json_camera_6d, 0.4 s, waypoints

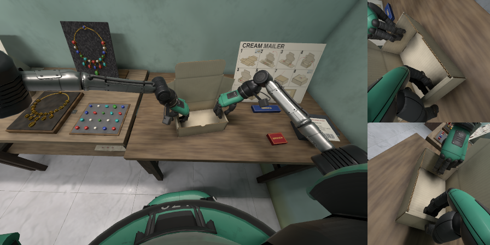R 187 -34 601, -1 61 79, -100 -4 2, 1, tips 7 38 123, 23 53 124, 7 56 124, -10 43 56, -22 42 51. L -35 -17 597, -31 40 86, -94 -1 -34, 28, tips 15 -27 124, 24 -70 125, 6 -69 125, -10 -41 64, -22 -39 57. Base. Head -7 49. Camera 524, 1 -58 -82
{"right": {"position": [0.187, -0.034, 0.601], "rotation": [-0.048, 0.791, -0.610, -0.999, -0.042, 0.024], "gripper": 0.001, "thumb": [0.007, 0.038, 0.123], "index": [0.023, 0.053, 0.124], "middle": [0.007, 0.056, 0.124], "ring": [-0.010, 0.043, 0.056], "little": [-0.022, 0.042, 0.051]}, "left": {"position": [-0.035, -0.017, 0.597], "rotation": [0.126, 0.917, -0.379, -0.941, -0.011, -0.337], "gripper": 0.028, "thumb": [0.015, -0.027, 0.124], "index": [0.024, -0.070, 0.125], "middle": [0.006, -0.069, 0.125], "ring": [-0.010, -0.041, 0.064], "little": [-0.022, -0.039, 0.057]}, "base": [0.000, 0.000, 0.000], "head": [-0.117, 0.850]}

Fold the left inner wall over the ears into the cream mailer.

{"right": {"position": [0.189, -0.032, 0.603], "rotation": [-0.046, 0.790, -0.612, -0.999, -0.038, 0.026], "gripper": 0.000, "thumb": [0.013, 0.074, 0.104], "index": [0.021, 0.045, 0.121], "middle": [0.004, 0.031, 0.106], "ring": [-0.010, 0.044, 0.055], "little": [-0.022, 0.042, 0.051]}, "left": {"position": [-0.035, -0.017, 0.597], "rotation": [0.125, 0.916, -0.380, -0.941, -0.011, -0.338], "gripper": 0.022, "thumb": [0.015, -0.033, 0.124], "index": [0.023, -0.071, 0.125], "middle": [0.006, -0.069, 0.125], "ring": [-0.010, -0.041, 0.065], "little": [-0.021, -0.039, 0.060]}, "base": [0.000, 0.000, 0.000], "head": [-0.118, 0.849]}
